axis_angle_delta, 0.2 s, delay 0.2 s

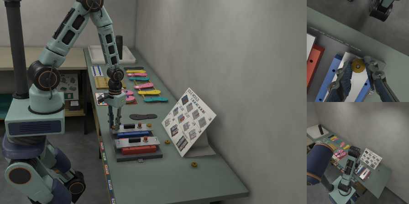R 340 97 816, 1 0 -100, -66 75 0, 28. Base. Camera 137 -1208 1559, 27 87 -41, 96 -26 8

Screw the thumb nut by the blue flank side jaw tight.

position: 0.0 -0.1 0.0; rotation: 0.00 0.00 -1.00 49.0; gripper: 2.1
base: 0.0 0.0 0.0
